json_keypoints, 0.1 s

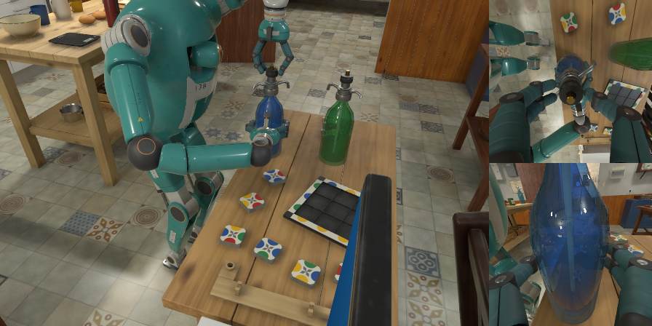R 390 -12 113, -30 94 -15, 95 30 0, 86, tips 0 -51 145, 12 53 147, -12 52 147. L 388 -7 301, -1 0 -100, 100 5 -1, 41, tips 0 29 145, 12 -29 146, -12 -28 146. Base. Camera 798 -975 708, -37 72 -59, 89 46 1
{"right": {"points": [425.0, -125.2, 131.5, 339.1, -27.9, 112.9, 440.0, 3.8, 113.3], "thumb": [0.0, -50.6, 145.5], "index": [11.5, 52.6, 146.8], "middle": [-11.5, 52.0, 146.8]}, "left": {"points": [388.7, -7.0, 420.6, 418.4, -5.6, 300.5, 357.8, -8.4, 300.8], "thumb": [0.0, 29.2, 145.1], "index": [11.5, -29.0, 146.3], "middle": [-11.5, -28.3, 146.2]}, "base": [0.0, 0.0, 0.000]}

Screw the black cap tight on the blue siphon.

{"right": {"points": [425.0, -125.3, 131.4, 346.2, -25.7, 112.9, 432.9, 1.5, 113.2], "thumb": [0.0, -22.9, 142.4], "index": [11.5, 29.4, 145.8], "middle": [-11.5, 28.8, 145.7]}, "left": {"points": [389.4, -6.5, 420.6, 414.9, 7.8, 300.5, 362.6, -20.0, 300.7], "thumb": [0.0, 27.2, 145.1], "index": [11.5, -27.0, 146.2], "middle": [-11.5, -26.3, 146.2]}}
